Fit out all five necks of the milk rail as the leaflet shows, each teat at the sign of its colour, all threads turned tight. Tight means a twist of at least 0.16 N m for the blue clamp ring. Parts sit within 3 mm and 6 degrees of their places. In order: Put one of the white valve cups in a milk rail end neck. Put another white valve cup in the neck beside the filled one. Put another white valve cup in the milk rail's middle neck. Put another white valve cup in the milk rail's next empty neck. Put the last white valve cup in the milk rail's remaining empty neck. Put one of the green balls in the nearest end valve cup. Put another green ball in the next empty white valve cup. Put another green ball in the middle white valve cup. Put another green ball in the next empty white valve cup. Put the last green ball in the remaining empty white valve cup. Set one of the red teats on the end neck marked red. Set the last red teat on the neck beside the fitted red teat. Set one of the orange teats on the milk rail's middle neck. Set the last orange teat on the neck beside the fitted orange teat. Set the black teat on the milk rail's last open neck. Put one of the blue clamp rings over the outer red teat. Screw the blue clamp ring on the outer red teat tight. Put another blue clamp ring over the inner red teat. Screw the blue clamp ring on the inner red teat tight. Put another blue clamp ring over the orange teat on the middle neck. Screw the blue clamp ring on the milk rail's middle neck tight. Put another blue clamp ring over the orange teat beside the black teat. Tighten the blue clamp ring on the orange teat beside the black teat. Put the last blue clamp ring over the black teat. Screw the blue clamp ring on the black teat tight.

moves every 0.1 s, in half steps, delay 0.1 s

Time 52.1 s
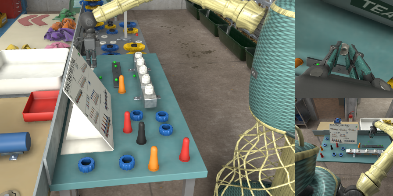C530 R434654623499600500487500599022e544556650

R601464569e592472586
R599466569e596478582
R599468569e598484577
R599466567e601492573
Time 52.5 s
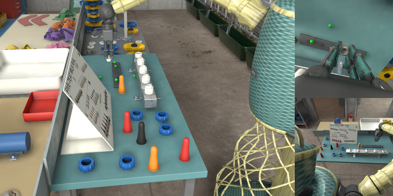C530 R456647638499600500487500599022e566551669

R599466567e603502569
R599470567e604508565
R586478558e594518556
R571486548e576524543
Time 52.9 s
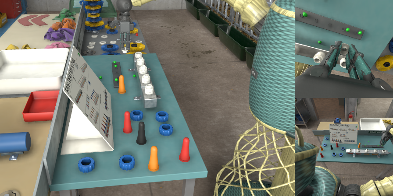C530 R476641653499600500487500599022e589553684

R549496534
R530502521
R515504509
R506502503
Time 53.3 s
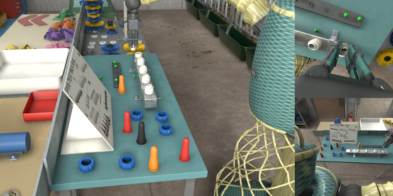C530 R484641658500600500487500599022e597556688

hold
hold
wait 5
R500498496
hold
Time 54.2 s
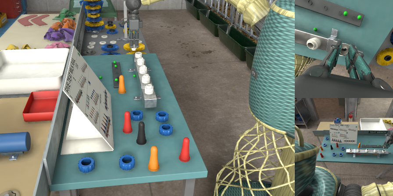C530 R484642658500600500487500599022e597556688

hold
hold
R516500501
R528502501
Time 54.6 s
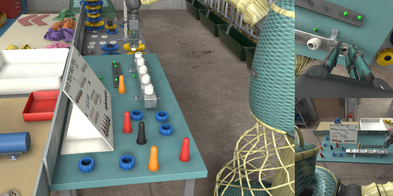C530 R485642658500600500487500599022e598557689

R532506501
R526508502
R516512501
R506512499
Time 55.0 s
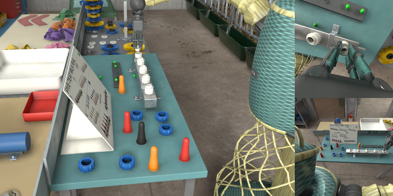C530 R491643658500600500487500599022e603560691

R502514498
R500516498
R500518498
R500518498e496512502
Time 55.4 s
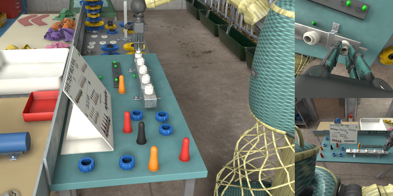C530 R491647659500600500487500599022e603560691

R500520498e496512502
R500514498
hold
hold
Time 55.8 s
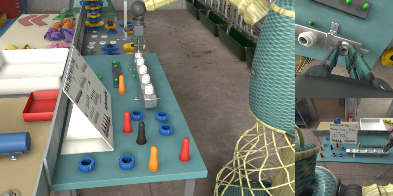C530 R491650659500600500487500599022e602562691

hold
hold
R500498498500500500528
hold
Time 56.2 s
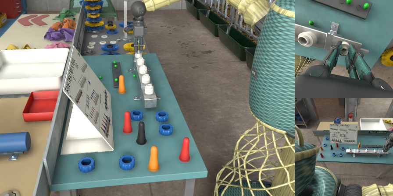C530 R491650659500600500487500599023e602562691

hold
R502498498500500500486
R502486498
R496472498
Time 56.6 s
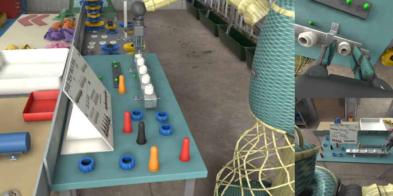C530 R491650658501600500487500599037e602561691

R480468500
R458474504
R428496507
R406522509e412482458
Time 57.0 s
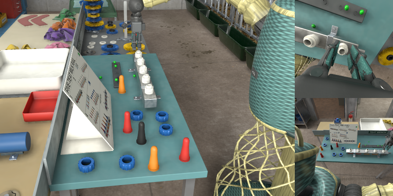C530 R484644659500600500487500599034e594556687

R400538509e405498454
R405544511500500502500e405508453
R421542509e422514459
R438538506
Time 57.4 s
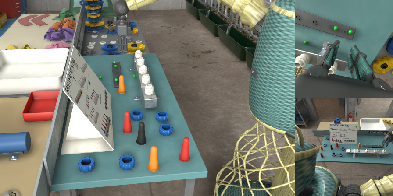C530 R463653662501600500487500599034e574557677

R460530504
R478522502
R492512501
R498504500
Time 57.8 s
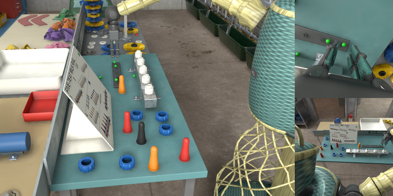C530 R455659663500600500487500599034e567559673

hold
hold
hold
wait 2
R502512496
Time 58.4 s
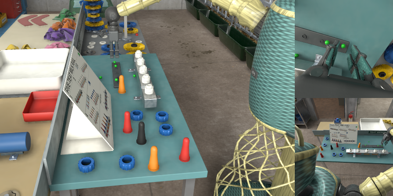C530 R455659663500600500487500599034e567559673

R501526494
R500536496
R498536498
R500526498
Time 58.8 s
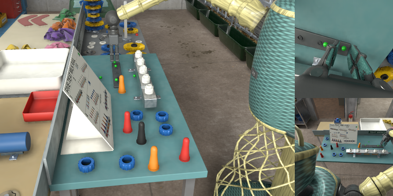C530 R455667662500600500487500599034e565562672

R502516498500500500475e498512502
hold
hold
hold
